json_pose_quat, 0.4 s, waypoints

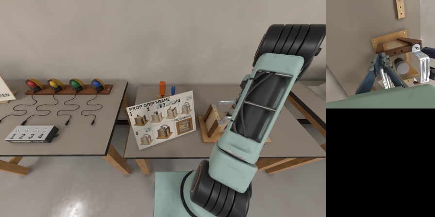R 497 -343 955, -1 0 -100, -100 -1 1, 8. Base. Head 0 50. Camera -4 136 1501, 64 0 -77, 0 -100 0
{"arm": {"position": [0.497, -0.343, 0.955], "rotation": [0.002, 0.712, -0.702, -0.002], "gripper": 0.008}, "base": [0.000, 0.000, 0.000], "head": [-0.001, 0.874]}

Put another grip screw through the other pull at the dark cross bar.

{"arm": {"position": [0.494, -0.345, 0.953], "rotation": [0.002, 0.712, -0.702, 0.001], "gripper": 0.000}}
